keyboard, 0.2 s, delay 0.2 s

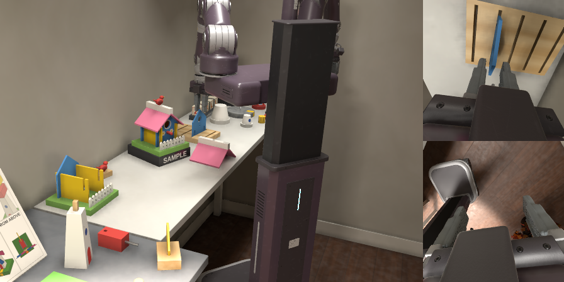R 510 439 2067, 1 100 1, 86 -1 51, 94. L -22 601 2068, 0 100 -1, -86 1 50, 26. Base. Camera 734, 1 34 94, 100 -4 0

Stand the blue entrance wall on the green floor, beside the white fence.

-
